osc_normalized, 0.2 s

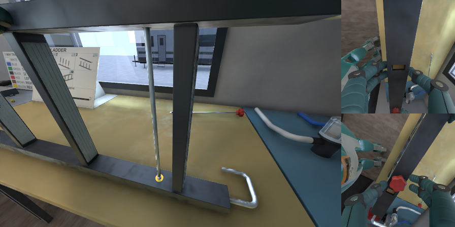R 342 -17 336, 0 0 -100, 99 14 0, 45, tips 0 -31 145, 12 31 146, -12 31 146. L 413 137 305, 0 -27 -96, 90 -41 12, 36, tips 0 26 145, 12 -27 146, -12 -27 146. Base. Head -10 30. Camera 197 -16 268, 85 -15 -50, -17 -98 0

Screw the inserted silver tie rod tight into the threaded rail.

[0.000, 0.000, 0.000, -0.002, 0.004, 0.660, 0.27, 0.000, 0.000, 0.000, 0.000, 0.000, 0.000, 0.000, 0.000, 0.000, 0.000, 0.000, 0.000, 0.000, 0.000, 0.000, 0.66, 0.000, 0.000, 0.000, 0.000, 0.000, 0.000, 0.000, 0.000, 0.000, 0.000, 0.000, 0.000, 0.000, 0.000]
